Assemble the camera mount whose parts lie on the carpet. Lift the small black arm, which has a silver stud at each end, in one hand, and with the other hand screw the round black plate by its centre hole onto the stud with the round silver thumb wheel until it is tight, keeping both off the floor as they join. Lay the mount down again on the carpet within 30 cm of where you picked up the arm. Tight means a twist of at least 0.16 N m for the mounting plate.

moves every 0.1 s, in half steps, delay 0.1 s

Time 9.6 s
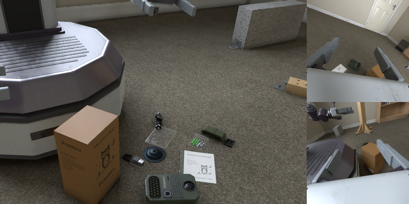C533 R431571373589507546546494411104e348500359 L515546420541507409409492458104e502492517

hold
R509494500498500499500 L497510497504502500500
R521486497498502499497 L496528489513508501500
R538476493496502498500 L495548482523512502500
R549470489494504499500 L495562478530516502496
R558466489492504499500 L493570477534518502500
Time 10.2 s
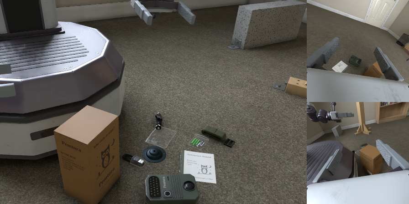C533 R436568372589507545545492411101e349499358 L514553417536517408407495463103e504492516

R558466489492504499496 L493572477534520502500
R558466489493504497500 L490572478536518503500
R559464487493504497500 L492572479536518503497
R558464489492504499500 L490572478536518503500
R558464489492504499496 L492572479536520503500
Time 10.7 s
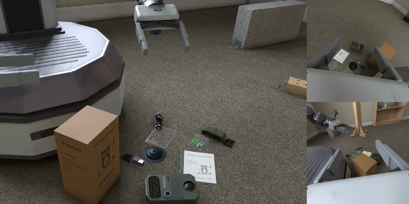C533 R450560369591508541542486410097e352496352 L512570412522543412403502477097e513492510

R558466489494504499500 L491570481536520503500
R559466487495504498500 L493570481536520503497
R559464487493504497500 L493570481534518502500
R558464489493504497496 L493570481534518502500
R558464489492504499500 L490570482536518503500
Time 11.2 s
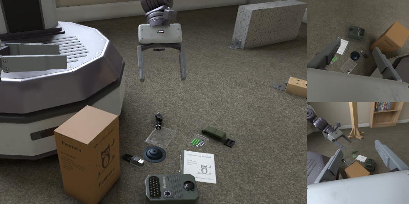C533 R465552366592509537539480410092e357494348 L511588407508567426400505493094e520493500

R558466489494504499500 L492568483536518503497
R558464489492504499500 L494568484536520503500
R558464489493504497497 L494568484536520503500
R553466489493504497500 L494562484534518502500
R546472490 L494552489528514502500
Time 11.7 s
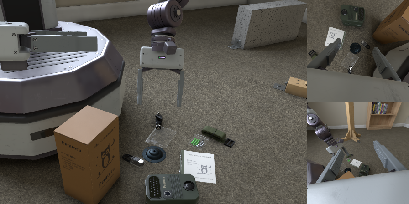C533 R479544363593510534535474410086e364491344 L509605403497585448401502510091e523498485

R529480494496502498500 L496534494519510502500
R513490500498502499500
hold
hold
L500498500
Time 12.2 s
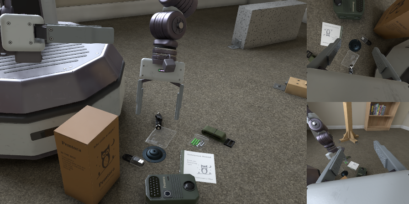C533 R484541362594510532534472410086e367491343 L509611401493590458401500516091e523501475

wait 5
R497508501e501508498 L500508500e501510498
R497522501e501524498 L500524500e501526498
R500542500e502542501 L498540499e499542497
R501552498e505552504 L498554499e496552494
R500556500e505554504 L500556500e494554493
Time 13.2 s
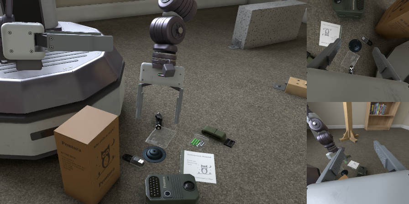C533 R484545362594510532534472410086e367495343 L509615401493590458401500516091e523505475

R500550500e501550503 L500550500e497550497
R499548502e502548501 L502546501e498548499
R499542502e500546500 L499542502e500546500
R499544502e500546500 L499544502e501546498
R500536500e497542497 L498538499e504544502
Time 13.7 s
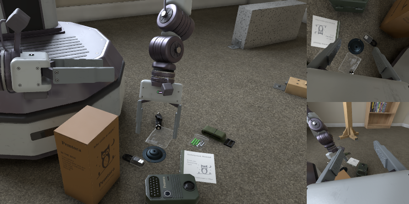C533 R484558362594510532534472410086e368507344 L509628401493590458401500516091e522517475

R498526499e496532494 L500524500e507534503
R498508499e496516494 Le505516504
Re498504499
hold
hold
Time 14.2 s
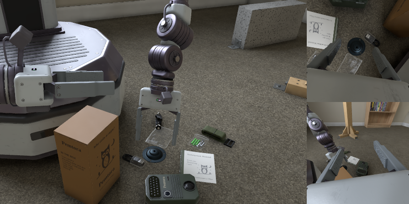C533 R484563362594510532534472410086e367513343 L509633402493590458401500516091e523523476

hold
L497516497500500500493
L496534494500500500487
L495548491
L497548492
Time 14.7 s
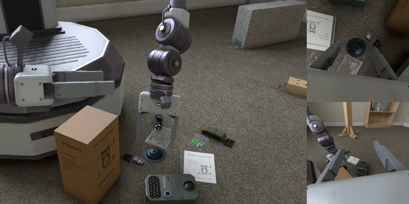C533 R484563362594510532534472410086e367513343 L508637401493590458401500516080e521525474

L497540497
L500530500501500498500
L500520500
L498514499
L500506500
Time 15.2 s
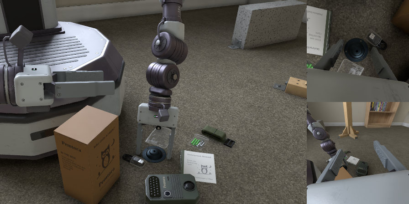C533 R484563362594510532534472410086e367513343 L508646400493591458401500516078e516530468

L500506500500500500490
L500506500500500500490
L500506500500500500490
L498504499500500500494
hold
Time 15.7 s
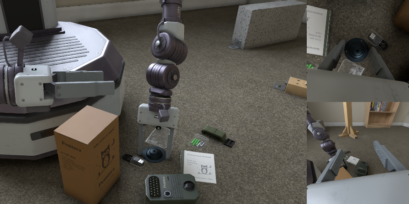C533 R484563362594510532534472410086e367513343 L508646400493591458401500516069e515530467

hold
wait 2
L496478498500500504500
L494454493498500510500
L494424489495498515500
L489410486495498522500
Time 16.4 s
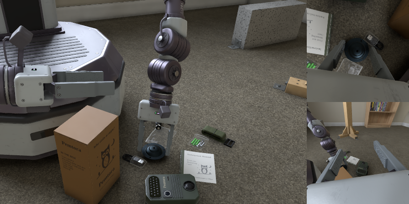C533 R484563362594510532534472410086e367513343 L507641399490590458401496515069e518528469

L488406488495498526500
L488410488492498532500
L488414488491498535500
L486416487489496539500
L486416487490496542500
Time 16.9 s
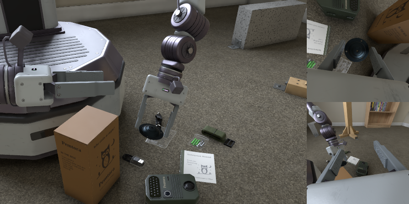C533 R484563362594510532534472410086e367513343 L504620396470583452404474514069e529518476

L487418490490496542500
L490418489491498540500
L488416488489498539500
L489414486489496539500
L489416486491496540500
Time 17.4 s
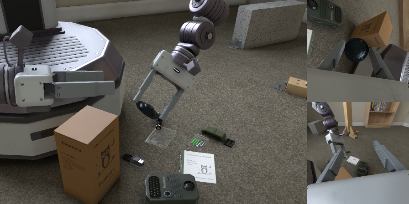C533 R484563362594510532534472410086e367513343 L501600393447565445418445514069e535511479

L489420482491496540500
L490426474489496539500
L492432465489496539500
L494438460489498539500
L494444451491498540500
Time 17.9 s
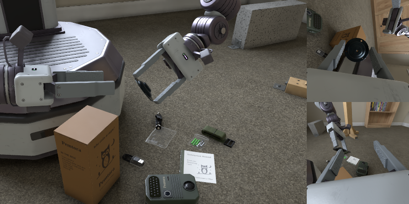C533 R484563362594510532534472410086e367513343 L499582387432540439439422517069e536509479

L494450445491496540500
L492456435491496540500
L495460429489496539500
L495464429490496537500
L492464430491496540500
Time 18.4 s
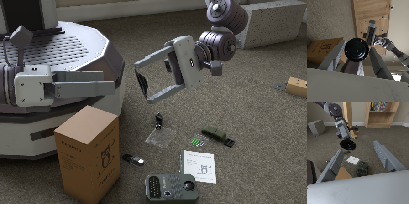C533 R484563362594510532534472410086e367513343 L498571373425511435467408522069e533515466

L478466442492496538500
L464468453490496537500
L455472469491496533500
L459478479492496527500
L472486489496498518500
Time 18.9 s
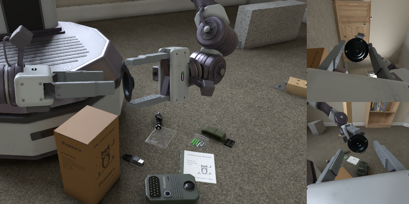C533 R484563362594510532534472410086e367513343 L491564361428483433496404528069e525523452

hold
hold
hold
R513500506500500500496
R524502509500500500493
R532502512
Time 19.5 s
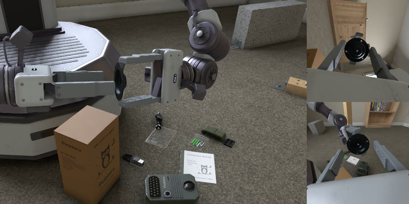C533 R484563362594510532534472410085e367513343 L488563360429479433501404529069e522525451

R530502511499500502500
R526502510
R523500508
hold
hold
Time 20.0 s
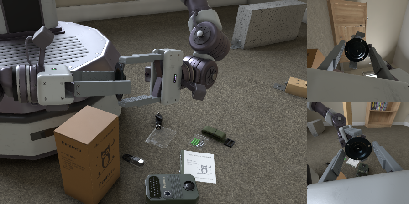C533 R491564364594511532534472410079e374515344 L488563360429479433501404529069e522525451

R500498500
R500498500500500500484
hold
hold
hold
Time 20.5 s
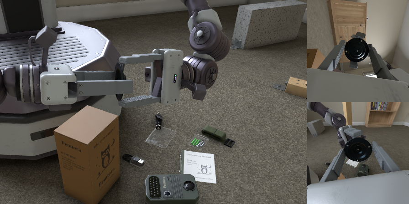C533 R492564365594511532534472410071e374515344 L489563360429479433501404529069e522525451

hold
hold
hold
hold
L500498500500500500513
hold
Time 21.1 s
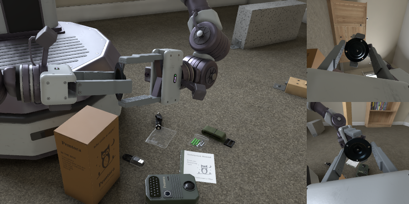C533 R492564365594511532534472410069e374515344 L488563360429479433501404529069e522525451

hold
hold
hold
hold
L507498503
L524500511
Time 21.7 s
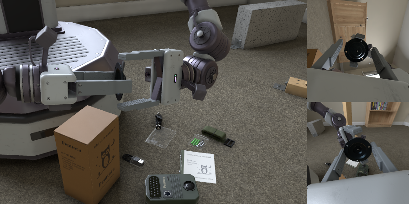C533 R492564365594511532534473410069e374515344 L489563360429479433501404529082e522525451

L538508522500500496500
L543520537503500488500
R497498501 L537532554505500478500
R494496499500502500500 L523544570510500469500
R489496499499504502500 L515552579512502464500
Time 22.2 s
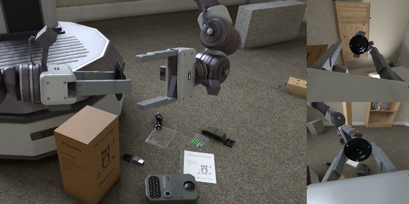C533 R492564365594511532534472410069e374515344 L497567368428487432492404527082e526522454

R486494498498504504500 L509554581511502461500
R484494497498504505500 L511556582512502459500e517478569
R484494497496506505500 L510556584512502459500
R484494497496506505500 L513554583513502462500
R484494497498506505500 L513554583513502462500
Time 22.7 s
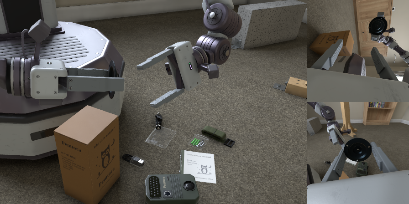C533 R489563364595515528531472409069e370513343 L500581388428518433461410518082e532516471

R484494497498504504500 L513554583512502459500
R483494499498504504500 L515554584512502459500
R483494499498504504500 L516554582511502461500
R484494497498506505500 L516554582513502462500
R484496497498506505500 L517554584514502460500
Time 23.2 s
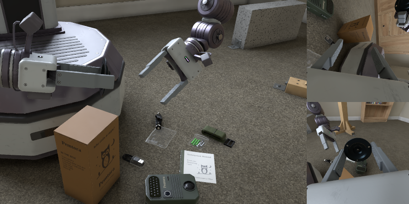C533 R485562363595519524529472409069e365512342 L504595407437546438434426511082e534509487

R484494497498506505500 L517552584512502459500
R483494499498504504500 L518552585511502461500
R482494496498504504500 L517552583511502461500
R484494497498504504500 L521552584514502460500
R484494497498506505500 L520550582512500459500
